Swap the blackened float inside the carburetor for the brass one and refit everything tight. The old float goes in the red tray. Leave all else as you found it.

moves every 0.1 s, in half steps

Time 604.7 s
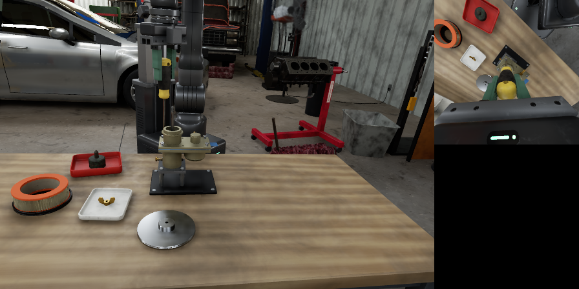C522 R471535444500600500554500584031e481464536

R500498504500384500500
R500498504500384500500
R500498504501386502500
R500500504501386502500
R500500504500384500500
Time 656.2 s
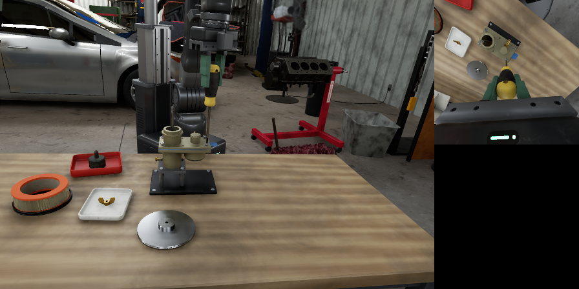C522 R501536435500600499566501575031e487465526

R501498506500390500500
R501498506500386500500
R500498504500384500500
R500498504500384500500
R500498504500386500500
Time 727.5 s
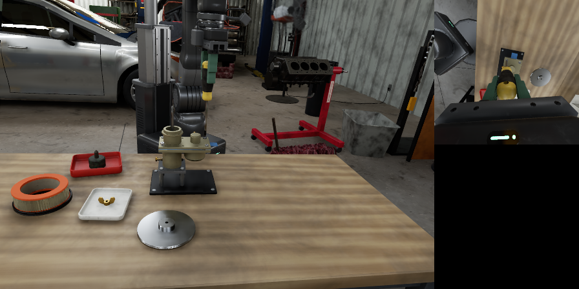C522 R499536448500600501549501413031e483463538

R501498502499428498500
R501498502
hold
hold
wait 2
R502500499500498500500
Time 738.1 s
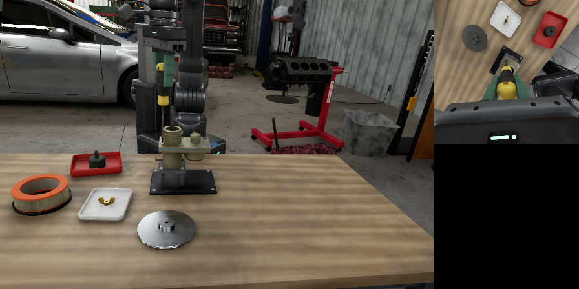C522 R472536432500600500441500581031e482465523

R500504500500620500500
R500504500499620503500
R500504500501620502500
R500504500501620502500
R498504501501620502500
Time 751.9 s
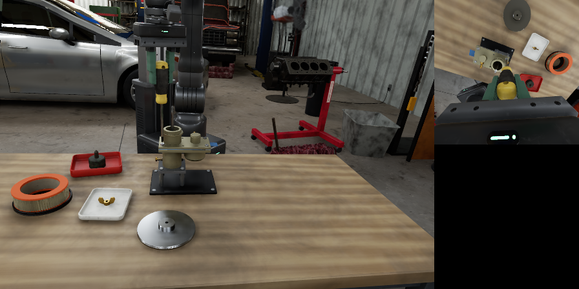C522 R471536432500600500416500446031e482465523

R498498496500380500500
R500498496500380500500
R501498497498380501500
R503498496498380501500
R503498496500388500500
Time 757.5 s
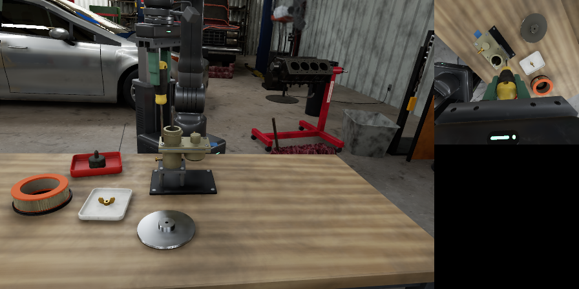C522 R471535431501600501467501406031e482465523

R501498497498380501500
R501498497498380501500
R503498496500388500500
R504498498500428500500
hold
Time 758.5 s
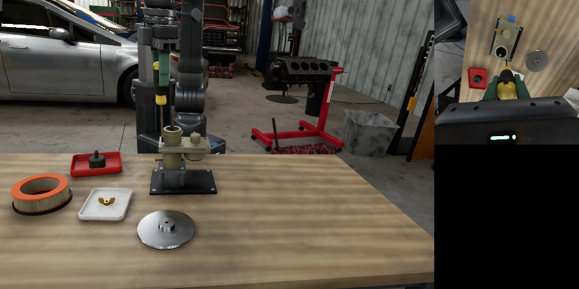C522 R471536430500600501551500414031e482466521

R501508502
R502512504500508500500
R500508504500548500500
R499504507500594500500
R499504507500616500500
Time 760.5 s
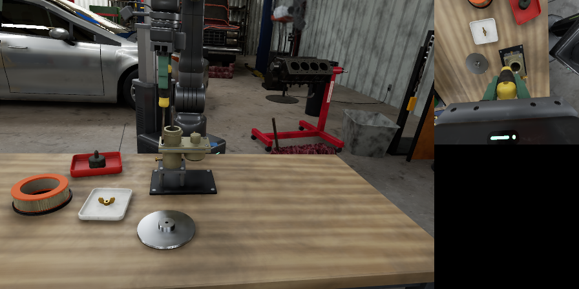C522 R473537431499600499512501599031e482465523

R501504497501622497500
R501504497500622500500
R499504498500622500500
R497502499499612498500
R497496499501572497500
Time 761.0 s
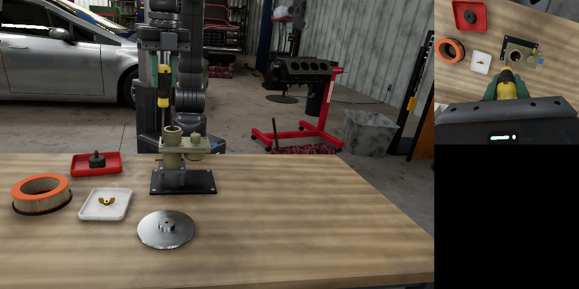C522 R472537430499600500592501539031e482466521

R501490502502520499500
R504488505500456500500
R505492506499406498500
R505498506500384500500
R503498505500382500500
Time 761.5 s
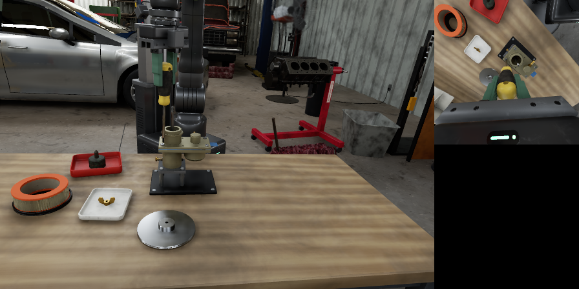C522 R473536431499600500551500586031e482465522

R502498508500380500500
R500498509500380500500
R500498509500380500500
R499498507500380500500
R496498506500380500500
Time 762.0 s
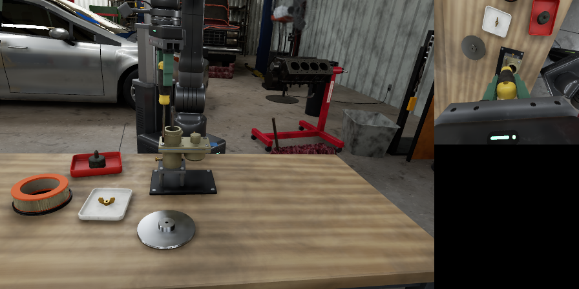C522 R473536432499600499445500584031e482465524

R496500506500380500500
R496500506500380500500
R495498504500380500500
R495498503500380500500
R496498500500380500500
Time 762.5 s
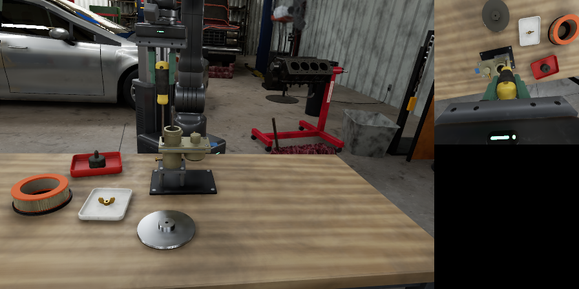C522 R472536433501600499401501488031e482465525

R496498500501380502500
R496498497501380502500
R496500497500380500500
R498500496500380500500
R498498496500380500500
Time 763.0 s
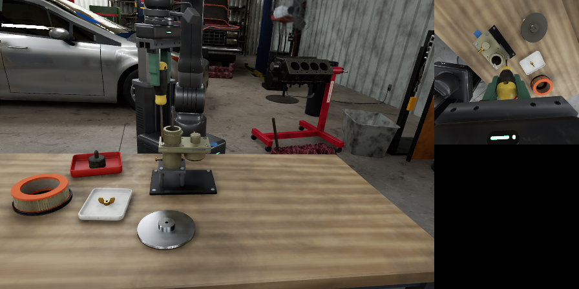C522 R470536432500600501467501406031e482465523

R500498496500380500500
R503498496499380498500
R504498498499388498500
R502498499498430501500
R503498501498474501500
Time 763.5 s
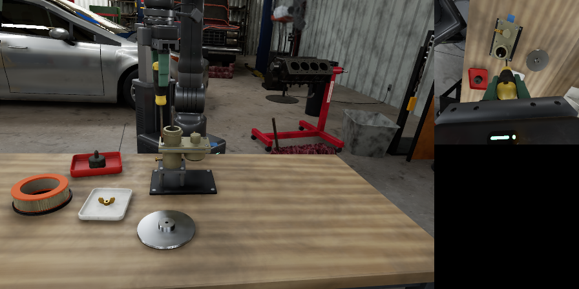C522 R471536430500600500551500414031e482466521

hold
R501498502
R499500503500500500500
hold
R501500502
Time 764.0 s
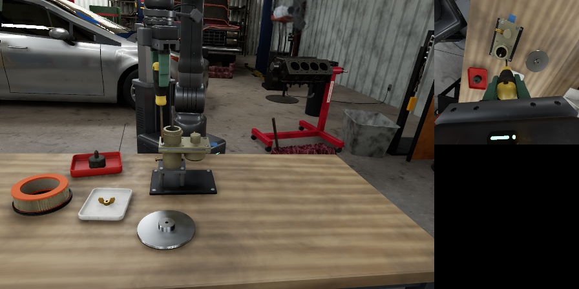C522 R471536431500600500552500414031e482466522

R501506502
R501512502500508500500
R500508504500550500500
R499506507500594500500
R500504509500616500500
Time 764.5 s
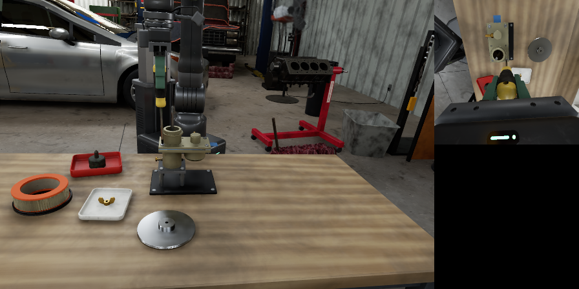C522 R470537431501600500519500402031e482465522

R502504508502620499500
R503504507502620499500
R503504507502622499500
R505504506502622499500
R507504506502622499500
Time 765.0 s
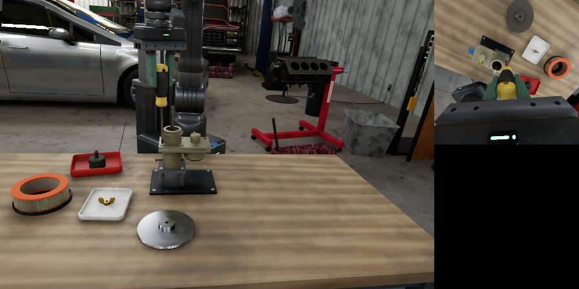C522 R471537432500600499414500449031e482465524

R507504506502622499500
R508504503502620499500
R508504503502620499500
R507504501502622499500
R507504501499622498500
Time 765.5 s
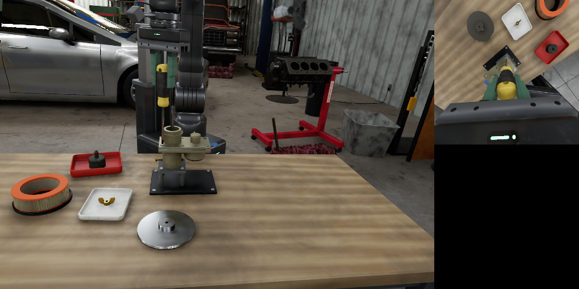C522 R473537432499600499417500555031e482465524

R506504499499622498500
R505504497501620497500
R505504496501620497500
R503504496502622499500
R503504496500622500500
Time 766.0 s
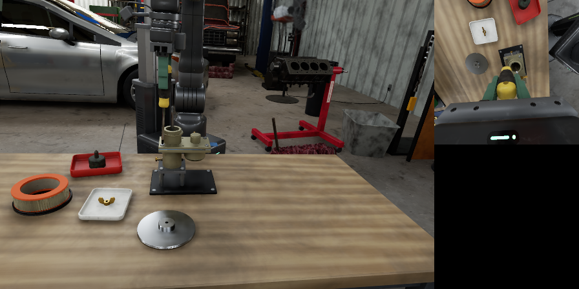C522 R473537431499600500501500600031e482465523

R501504497500622500500
R499504498499622498500
R496504497499622498500
R497502499500612500500
R498496501500572500500
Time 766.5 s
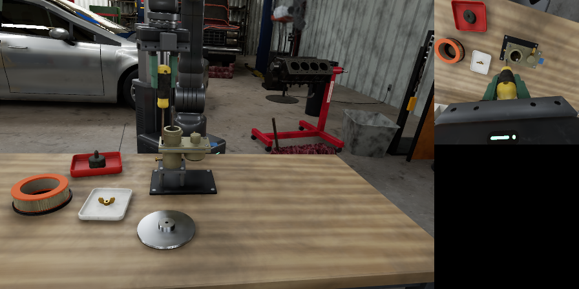C522 R473537430499600500592501539031e482466521

R501488502500520500500
R502488504500456500500
R504494505500406500500
R505498506500384500500
R505498506500380500500
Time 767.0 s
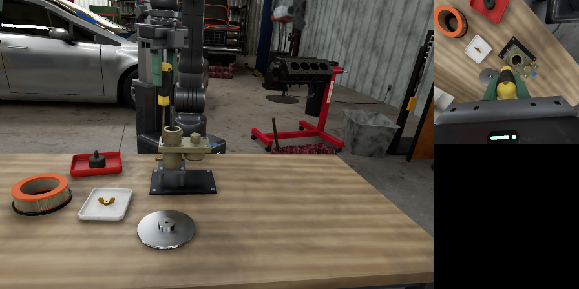C522 R473536431499600500551500586031e482465522

R503498507500380500500
R502498508500380500500
R500498509500380500500
R497498508502380499500
R497498508502382499500
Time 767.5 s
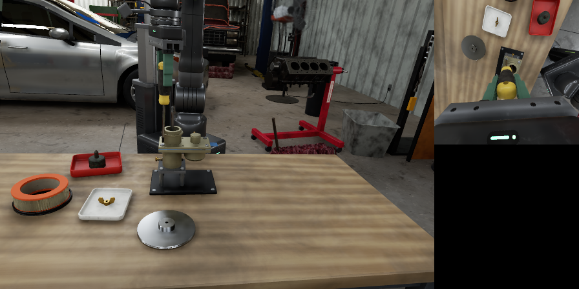C522 R473536432500600500446500584031e482465524

R496500506500380500500
R496500506500380500500
R495498504500380500500
R496498502500380500500
R496498500500380500500
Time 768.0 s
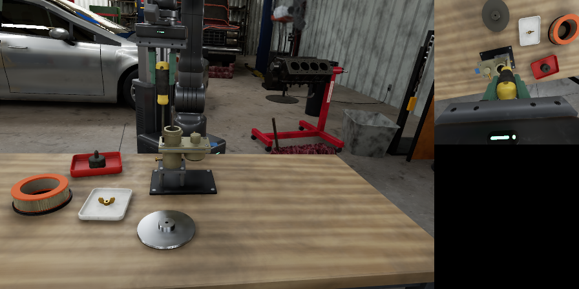C522 R472536433500600500401500488031e482465524

R496498500500380500500
R496498500500380500500
R496500497500380500500
R498500496498380501500
R498498496498380501500
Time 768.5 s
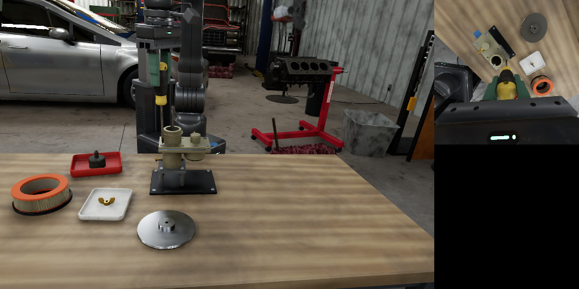C522 R471536432501600500467500406031e482465523

R499496498500380500500
R501498497500380500500
R503498496500388500500
R504498498500430500500
R503500501500474500500
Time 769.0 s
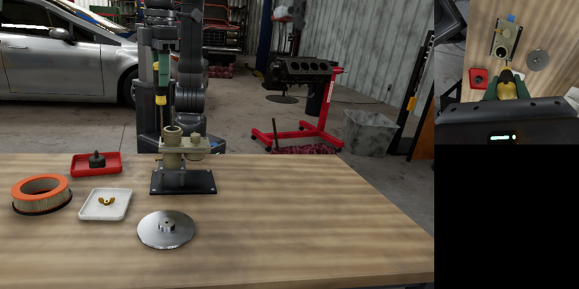C522 R471536430500600501551501414031e482466521

R501500502
hold
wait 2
R501500502
R501506502
R501512502
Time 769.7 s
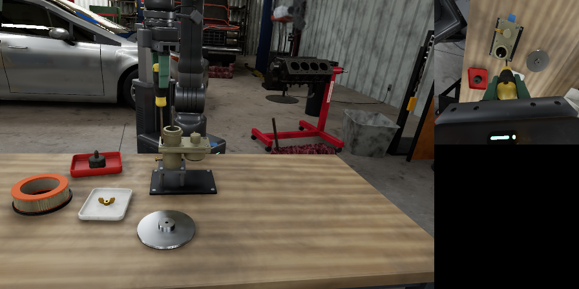C522 R471537430500600501551501414031e482466521

R501508502
R501504502500498500500
hold
hold
R500502504500538500500
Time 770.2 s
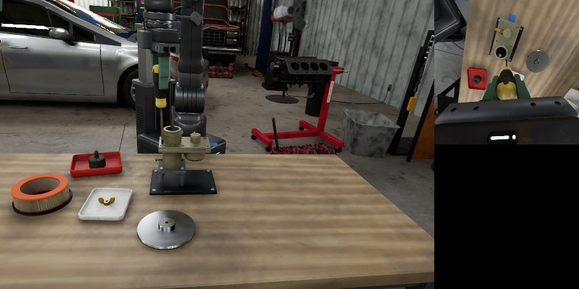C522 R471537430500600501549500413031e482466521

R498502505500576500500
R499502507500592500500
R499502507500594500500
R501502506500594500500
R501502506500592500500
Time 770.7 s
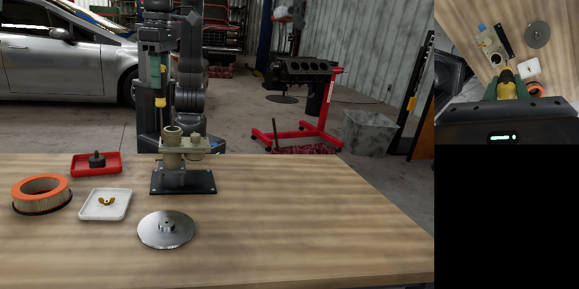C522 R470537432501600500468500405031e482465522

R501502506500592500500
R503502507500594500500
R503502507500594500500
R504502505502592499500
R504502505502588499500
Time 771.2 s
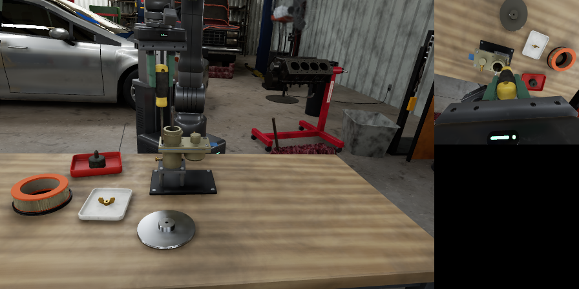C522 R471538433501600499408500461031e482465524

R504502505503584501500
R504502505501582502500
R504502505502582499500
R506502504502582499500
R505502502502582499500
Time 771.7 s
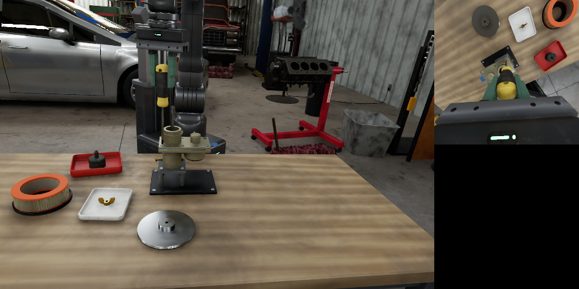C522 R472538433500600499406500535031e482465525

R505502502502580499500
R505502502502580499500
R505502502502582499500
R504502500502584499500
R504502500502584499500
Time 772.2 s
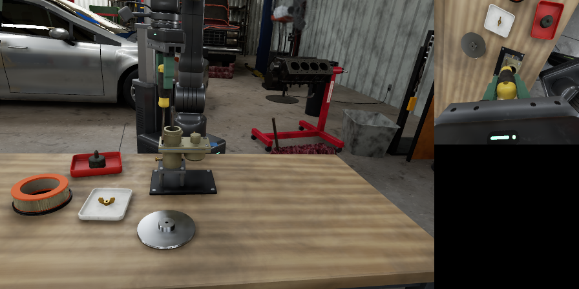C522 R473538432499600499448501585031e482465524

R504502500502580499500
R503502501502562499500
R500502500502542499500
R501498502500494500500
hold
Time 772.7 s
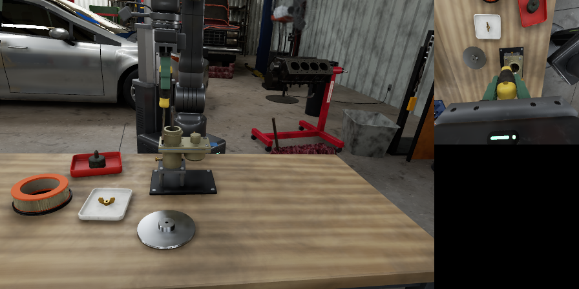C522 R473538432499600499484500599031e482465523

hold
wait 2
R501500502
R501502502500502500500
R501502502500516500500
R500502500500532500500
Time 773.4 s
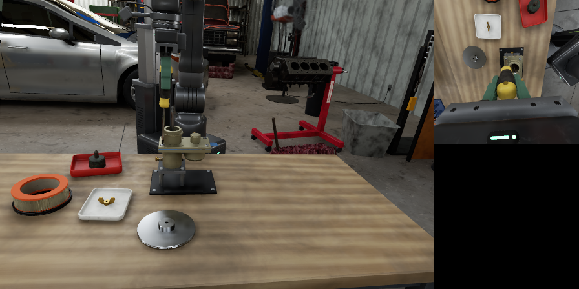C522 R473538432499600499482501598031e482465523

R500502500500538500500
R502502499500540500500
R501502502500530500500
R501502502
hold
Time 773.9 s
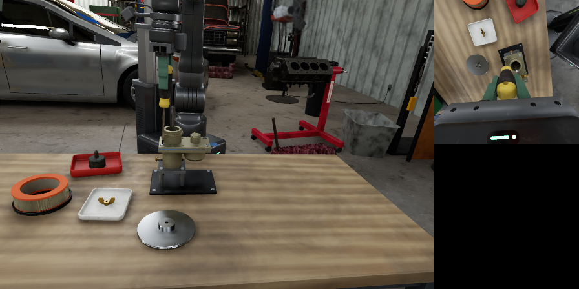C522 R474538431499600499507501600031e482465523

hold
R501474502
R501444502500500500500
R504416503498470501500
R508416507498436501500
